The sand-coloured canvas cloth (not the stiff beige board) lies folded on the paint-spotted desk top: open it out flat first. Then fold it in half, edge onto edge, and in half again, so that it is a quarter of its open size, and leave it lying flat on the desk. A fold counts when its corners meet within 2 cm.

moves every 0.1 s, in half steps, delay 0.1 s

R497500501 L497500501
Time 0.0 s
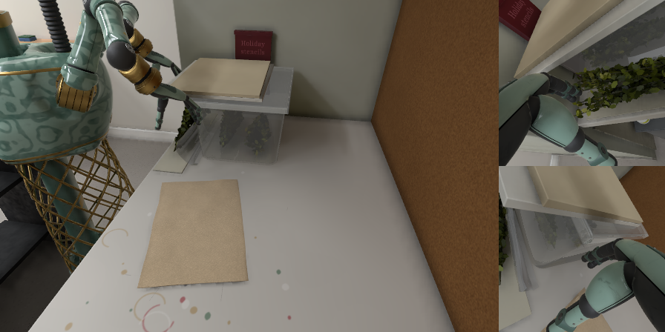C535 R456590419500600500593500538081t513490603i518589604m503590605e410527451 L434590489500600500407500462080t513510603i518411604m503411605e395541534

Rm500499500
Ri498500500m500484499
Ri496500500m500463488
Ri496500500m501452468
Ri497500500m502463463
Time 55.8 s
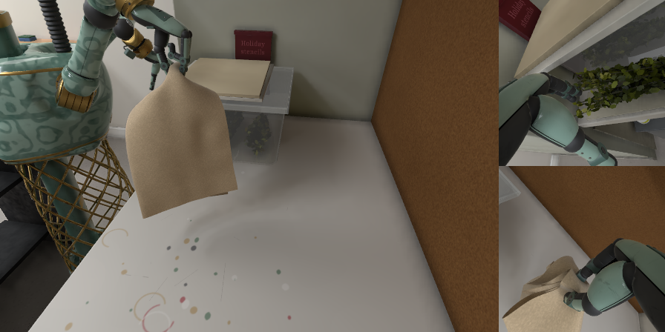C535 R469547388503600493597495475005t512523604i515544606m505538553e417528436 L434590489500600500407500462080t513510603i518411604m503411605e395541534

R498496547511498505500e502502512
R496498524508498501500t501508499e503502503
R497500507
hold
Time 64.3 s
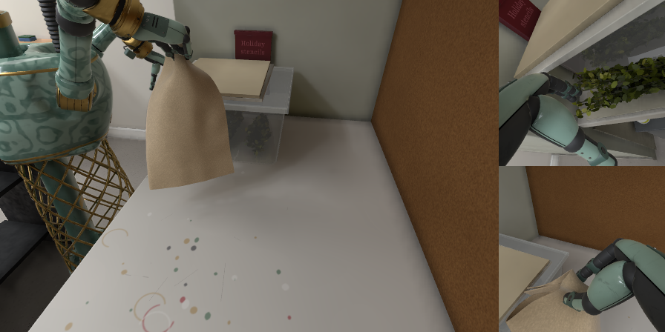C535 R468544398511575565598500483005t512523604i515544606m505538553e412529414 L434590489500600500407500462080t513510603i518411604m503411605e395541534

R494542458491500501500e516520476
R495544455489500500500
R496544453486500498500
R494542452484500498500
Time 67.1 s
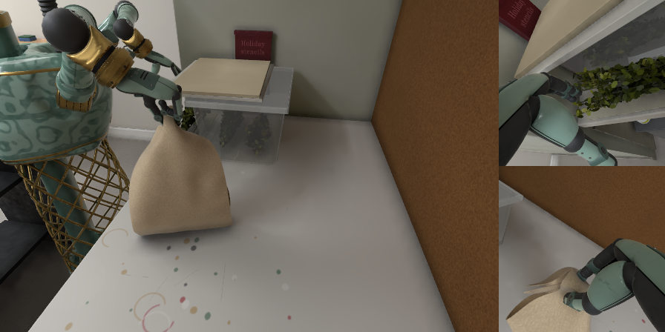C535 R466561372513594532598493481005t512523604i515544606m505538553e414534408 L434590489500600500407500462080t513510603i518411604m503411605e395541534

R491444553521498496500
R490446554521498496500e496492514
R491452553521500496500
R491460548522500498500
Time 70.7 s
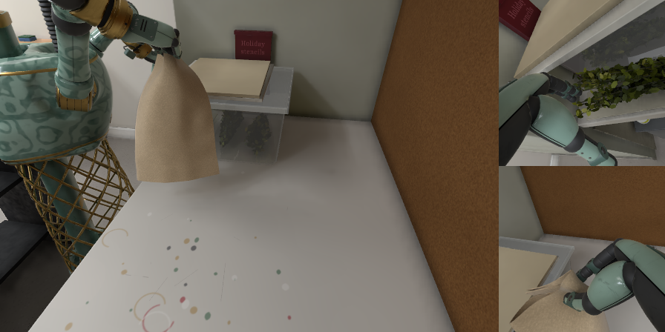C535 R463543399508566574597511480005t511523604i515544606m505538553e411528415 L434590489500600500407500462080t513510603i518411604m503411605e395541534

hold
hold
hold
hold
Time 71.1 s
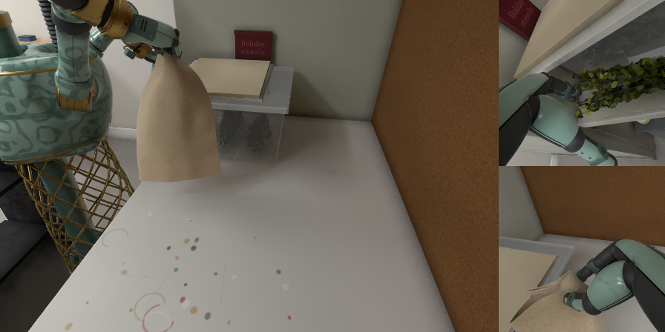C535 R463543399508566574597511480005t511523604i515544606m505538553e411528415 L434590489500600500407500462080t513510603i518411604m503411605e395541534

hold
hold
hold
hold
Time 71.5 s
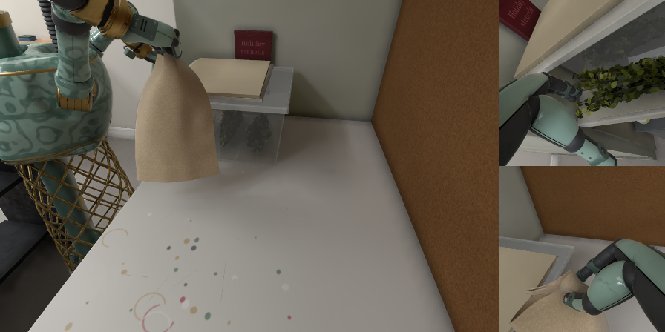C535 R463543399508566574597511480005t511523604i515544606m505538553e411528415 L434590489500600500407500462080t513510603i518411604m503411605e395541534

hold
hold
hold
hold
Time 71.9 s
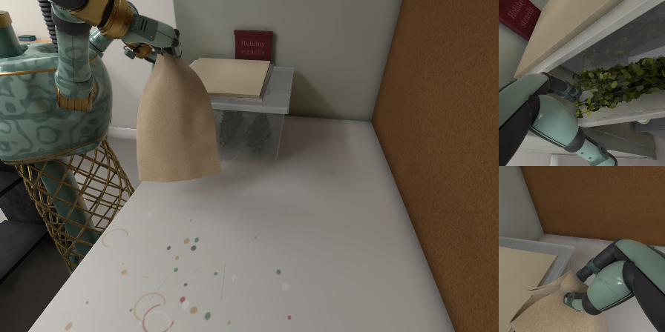C535 R463543399508566574597511480005t511523604i515544606m505538553e411528415 L434590489500600500407500462080t513510603i518411604m503411605e395541534

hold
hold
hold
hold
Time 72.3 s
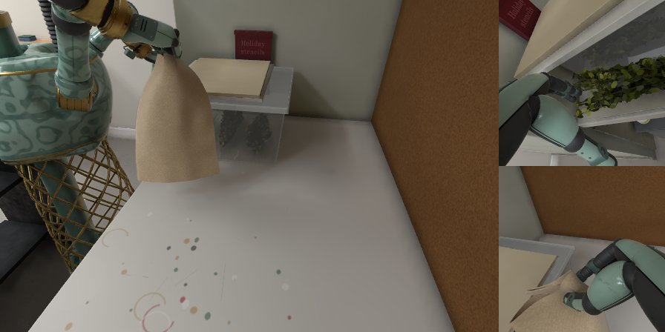C535 R463543399508566574597511480005t511523604i515544606m505538553e411528415 L434590489500600500407500462080t513510603i518411604m503411605e395541534

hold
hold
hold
R496502500
R495516491497500497500
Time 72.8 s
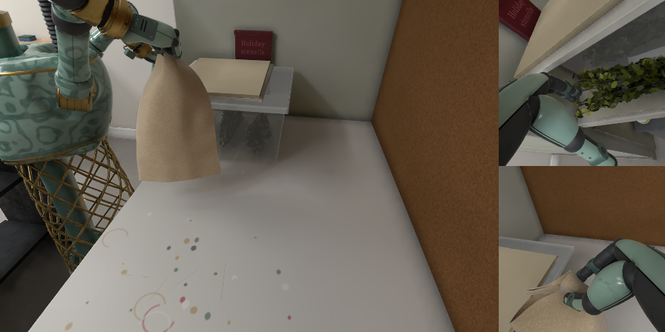C535 R463543399508566574597511480005t511523604i515544606m505538553e411528415 L434590489500600500407500462080t513510603i518411604m503411605e395541534

R494532482496498494500
R496542479495498496500
R497546477495498496500e514514486
R496548479495498496500e515514489
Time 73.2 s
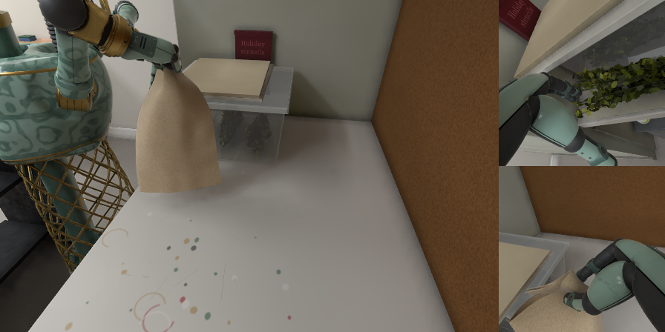C535 R463550395509568573598508480005t511523604i515544606m505538553e411529413 L434590489500600500407500462080t513510603i518411604m503411605e395541534

R496548483493498497500
R495548485493498497500
R495548485494498498500
R496542488494498498500
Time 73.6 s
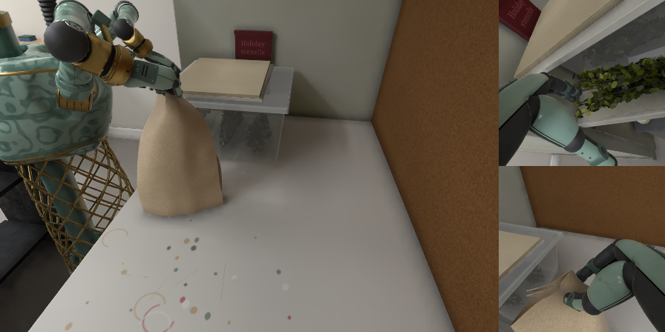C535 R463561390510570570598504482005t511523604i515544606m505538553e413531412 L434590489500600500407500462080t513510603i518411604m503411605e395541534

R498532490
R495518496
R496506500
R497498503498500499500
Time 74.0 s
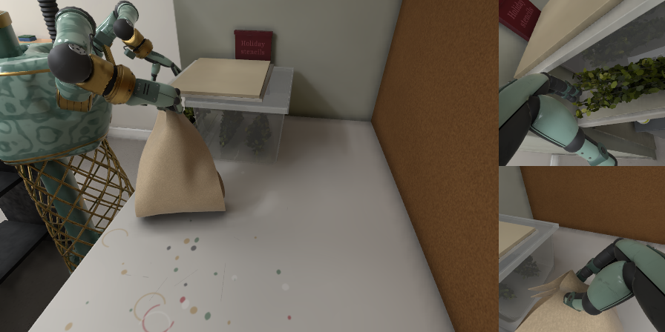C535 R463567388510572569598503482005t511523604i515544606m505538553e413532410 L434590489500600500407500462080t513510603i518411604m503411605e395541534

hold
hold
hold
R498514495491498501500
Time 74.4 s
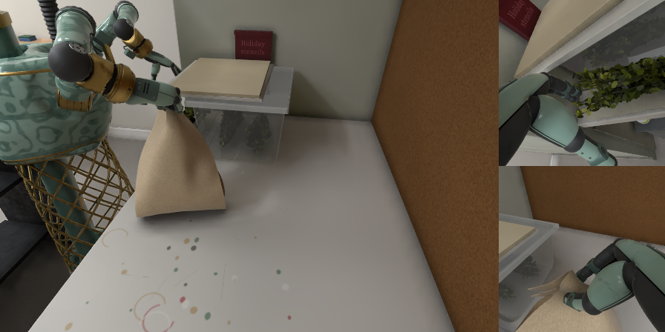C535 R463567388510572568598503482005t511523604i515544606m505538553e413532410 L434590489500600500407500462080t513510603i518411604m503411605e395541534

R496528490480496500500
R495536485473496502500
R496540483471496503500e521508511
R498540484469496502500e523508512
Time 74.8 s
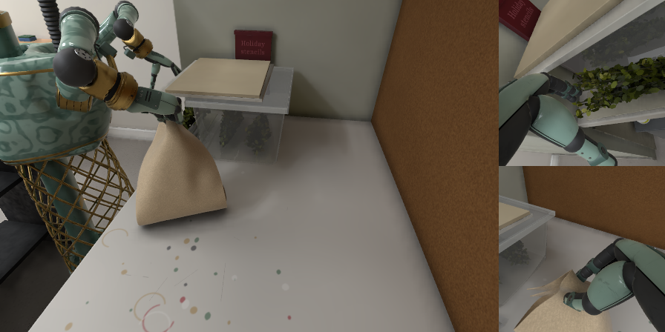C535 R463575385507583555599501485005t511523604i515544606m505538553e416533412 L434590489500600500407500462080t513510603i518411604m503411605e395541534

R498536484467496501500e520506515
R498526484466496503500
R500518485468496504500i500490496
R500516485468496504500
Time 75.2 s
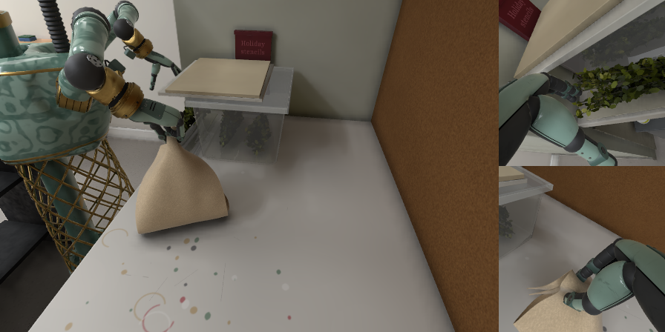C535 R463582380504594533599500488005t511523604i515544606m505538553e419533416 L434590489500600500407500462080t513510603i518411604m503411605e395541534

R500516485468496504500
R499516487469496502500
R499514487471496501500
R498510488477498503500
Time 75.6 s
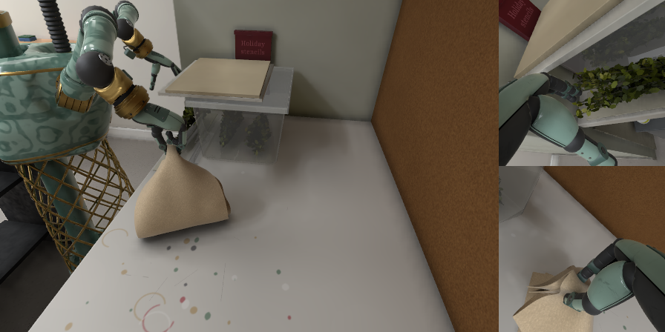C535 R464585376501599511600500491005t511523604i514543605m505538553e421533420 L434590489500600500407500462080t513510603i518411604m503411605e395541534

R499508493484500502500
R497504497491500501500
hold
hold
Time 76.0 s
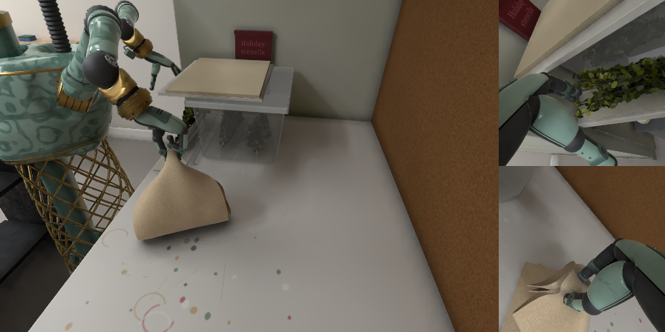C535 R464587374500600503600500491005t511523604i514543605m505538553e422533422 L434590489500600500407500462080t513510603i518411604m503411605e395541534

hold
R503520493494490498500
R510540482490482498500e516522472
R512552477487478499500e519530465
R511558479486476498500e515530463
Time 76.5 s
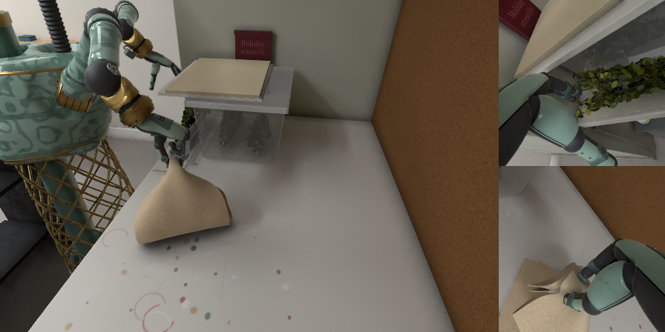C535 R465592371501600498600499500005t511523604i514543605m505538553e424536417 L434590489500600500407500462080t513510603i518411604m503411605e395541534

R506560490486476496500
R500560504486476498500
R493558521487478499500
R490556530490480498500
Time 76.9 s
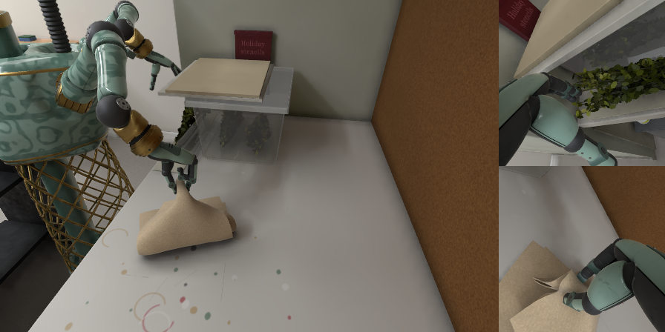C535 R467606370503599488598499518005t512523604i514543605m505538553e425539413 L434590489500600500407500462080t513510603i518411604m503411605e395541534

R490548528492484499500
R492540520494490500500e509512495
R494534510e510516491
R496530505500498500500e509516489
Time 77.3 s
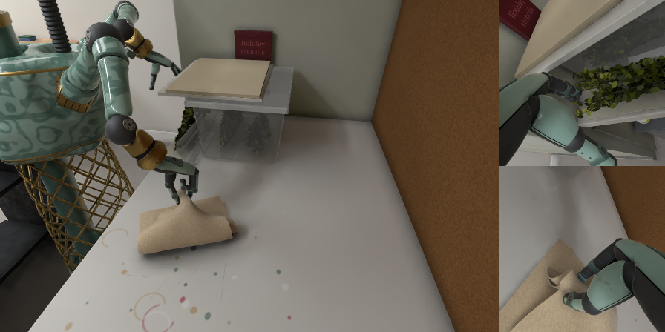C535 R466616375505598483596500528005t512523604i514543605m505538553e426540412 L434590489500600500407500462080t513510603i518411604m503411605e395541534

R497518503
hold
hold
hold
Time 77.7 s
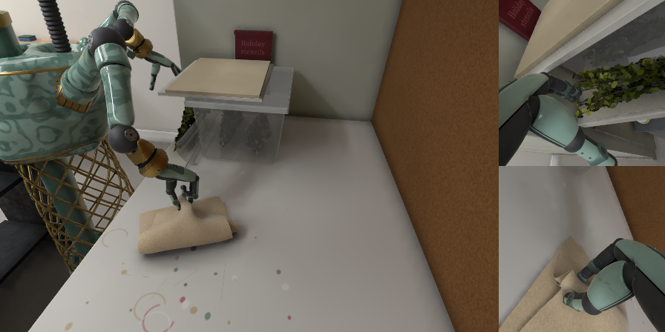C535 R466619375505599484596500529005t512523604i514543605m505538553e426541411 L434590489500600500407500462080t513510603i518411604m503411605e395541534

R497480497508504497500
R497458492518508494500
R493440491525510493500
R491434490529510493500
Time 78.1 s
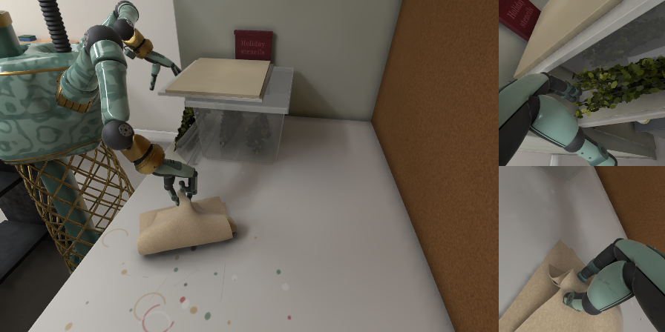C535 R466613374507599492597495525005t512523604i514543605m505538553e425540410 L434590489500600500407500462080t513510603i518411604m503411605e395541534

R493430491532512492500
R493430491532512492500
R490432492530512491500e488504482
R490432494531512489500e498508488
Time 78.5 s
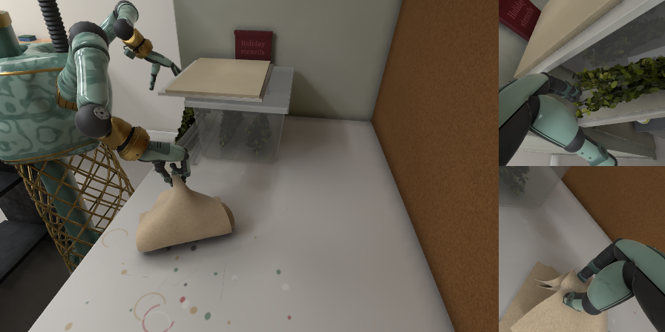C535 R464596372514597517598483512005t512523604i514543605m505538553e419538406 L434590489500600500407500462080t513510603i518411604m503411605e395541534

R486432503528510486500e499504493
R480432511526506480500e496496498
R476430516524506478500e489490500
R473432517525506476500e478484500
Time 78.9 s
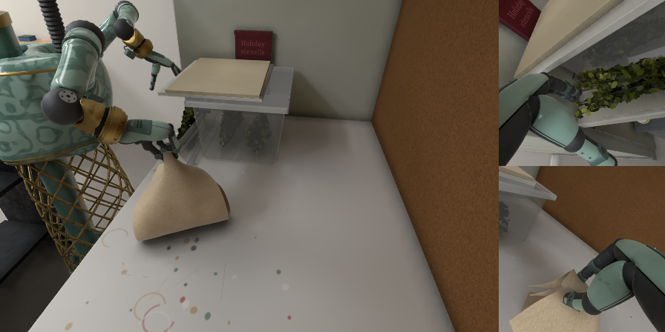C535 R461581374528589535595469502005t512523604i514543605m505538553e417536407 L434590489500600500407500462080t513510603i518411604m503411605e395541534

R473432519525504476500e470482498
R474432520525504476500e470482500
R474436520524504478500e481486505
R477442519522504479500e489488506
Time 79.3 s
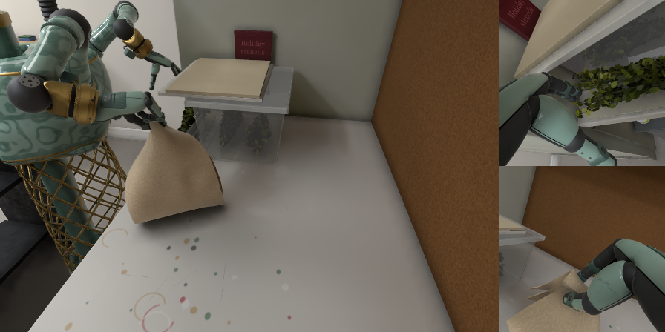C535 R456566378544575549588454491005t512523604i514543605m505538553e411532408 L434590489500600500407500462080t513510603i518411604m503411605e395541534

R480452516518504484500e487490505
R485464511514502488500
R491480507508500492500
hold
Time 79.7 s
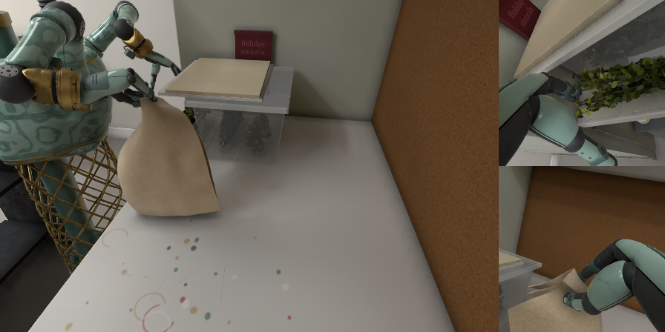C535 R454558381552565555583447484005t512522604i514543605m505538553e408530409 L434590489500600500407500462080t513510603i518411604m503411605e395541534

hold
hold
hold
hold
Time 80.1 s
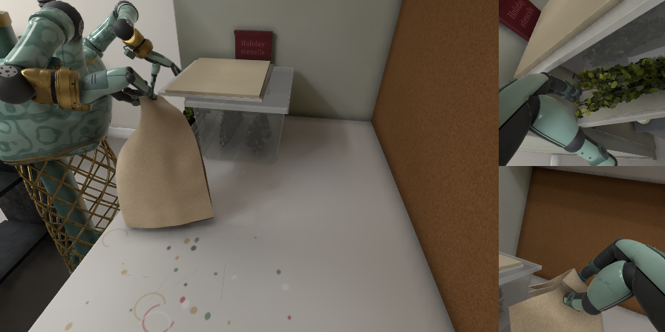C535 R454558381552565556583447484005t512522604i514543605m505538553e408530409 L434590489500600500407500462080t513510603i518411604m503411605e395541534

hold
hold
hold
hold
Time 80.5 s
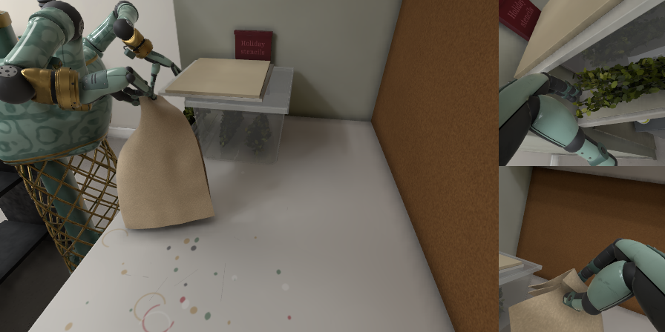C535 R454558381552565556583447484005t512522604i514543605m505538553e408530409 L434590489500600500407500462080t513510603i518411604m503411605e395541534

hold
hold
hold
hold
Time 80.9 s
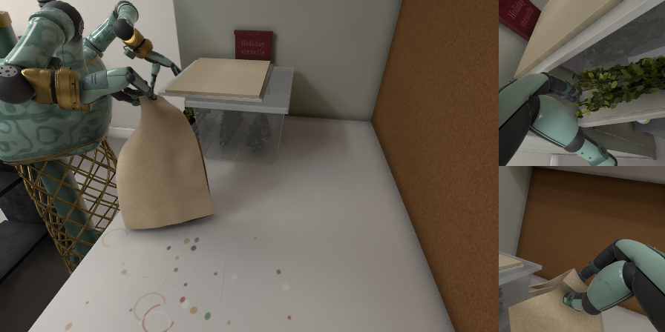C535 R454558381552565556583447484005t512522604i514543605m505538553e408530409 L434590489500600500407500462080t513510603i518411604m503411605e395541534

hold
hold
hold
hold
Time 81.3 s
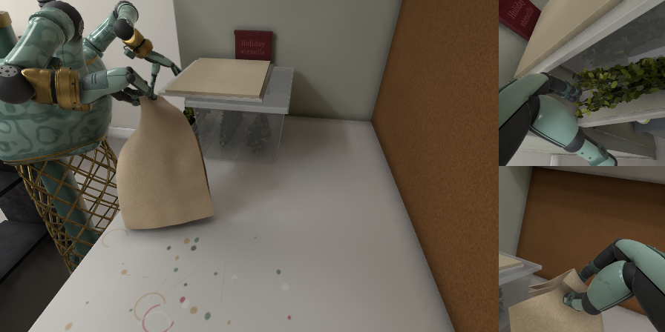C535 R454558381552565556583447484005t512522604i514543605m505538553e408530409 L434590489500600500407500462080t513510603i518411604m503411605e395541534

hold
R498506499496494505500
R500514496492488510500
R499520493488484512500
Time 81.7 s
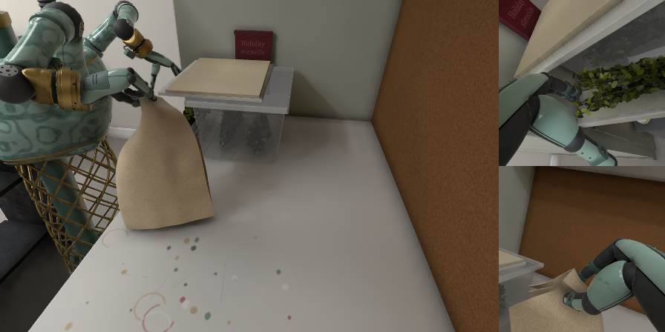C535 R454559380549567556585449488005t512522604i514543605m505538553e408530409 L434590489500600500407500462080t513510603i518411604m503411605e395541534

R499524493488482514500
R500524494488482514500
R500522496488484514500
R497516497491486511500
